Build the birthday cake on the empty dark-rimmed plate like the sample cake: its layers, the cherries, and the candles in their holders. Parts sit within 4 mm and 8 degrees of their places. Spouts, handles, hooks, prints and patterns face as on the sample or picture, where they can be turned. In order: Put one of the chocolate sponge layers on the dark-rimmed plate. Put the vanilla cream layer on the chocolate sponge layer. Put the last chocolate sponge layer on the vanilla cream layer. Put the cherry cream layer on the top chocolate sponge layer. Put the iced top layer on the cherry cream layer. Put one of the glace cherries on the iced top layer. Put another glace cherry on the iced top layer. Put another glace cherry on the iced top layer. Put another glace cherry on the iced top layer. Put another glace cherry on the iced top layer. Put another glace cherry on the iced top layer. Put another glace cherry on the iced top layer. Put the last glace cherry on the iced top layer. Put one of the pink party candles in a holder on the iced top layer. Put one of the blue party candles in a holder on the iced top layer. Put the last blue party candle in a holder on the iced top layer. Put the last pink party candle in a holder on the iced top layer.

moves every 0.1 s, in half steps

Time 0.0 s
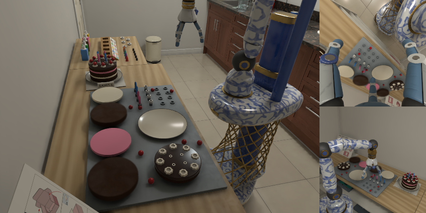C533 R537586543500600500544500410142t500418647i571541647m429541647e616522523

hold
Rt500498499i502501499m498501499
Rt500490495i509505495m491505495
Rt500481488i517510489m483510489
Rt500477483i521512484m479512484
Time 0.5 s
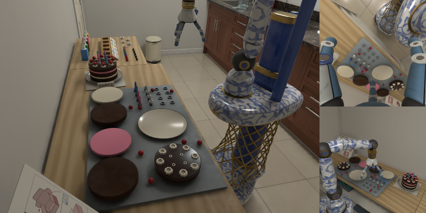C533 R537586543500600500544500410142t500404638i583548640m417548640e616522523

Rt500482485i517510486m483510486
Rt500491491
Rt500498497
hold
hold
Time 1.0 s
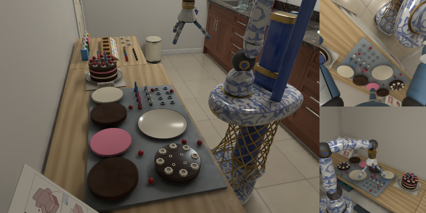C533 R537586543500600500544500410142t500392627i596555629m404555629e616522523

B503502494
B511506480
B521510463
B529514449
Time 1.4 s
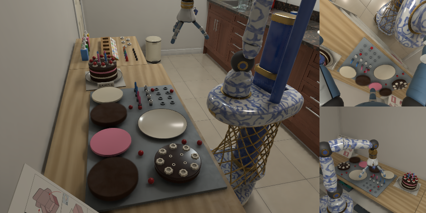C533 R535586544500600500539500408142t500392627i596555628m404555628e613522520

B533516441
B532516441
B528513449
B520510463
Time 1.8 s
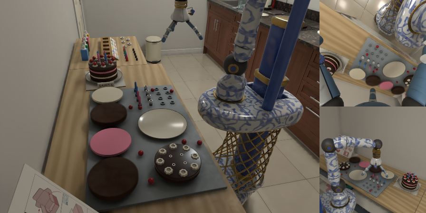C533 R528586547500600500522500403142t500392627i596555628m404555628e601522510

B510505482
hold
hold
hold
